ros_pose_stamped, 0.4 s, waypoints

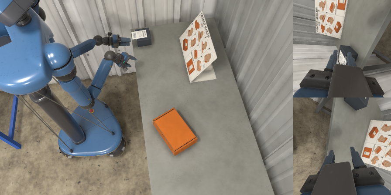R 496 -29 920, 61 4 -79, 79 6 62, 52. L 570 154 902, 88 -36 -31, -29 11 -95, 31. Base. Camera 111 -1058 2404, 19 43 -88, 86 -51 -6
right_pose: {position: {x: 0.4958, y: -0.0294, z: 0.9204}, orientation: {x: 0.643, y: 0.693, z: 0.238, w: 0.223}}
right_gripper: {position: 0.0523}
left_pose: {position: {x: 0.5703, y: 0.1542, z: 0.9023}, orientation: {x: -0.452, y: 0.670, z: -0.491, w: 0.325}}
left_gripper: {position: 0.0310}
base: {forward: 0.0000, left: 0.0000, turn_left: 0.000}

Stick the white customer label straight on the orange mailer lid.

right_pose: {position: {x: 0.4961, y: -0.0309, z: 0.9200}, orientation: {x: 0.644, y: 0.692, z: 0.239, w: 0.222}}
left_pose: {position: {x: 0.5700, y: 0.1528, z: 0.9026}, orientation: {x: -0.452, y: 0.670, z: -0.491, w: 0.325}}
base: {forward: 0.0092, left: 0.0681, turn_left: 0.010}
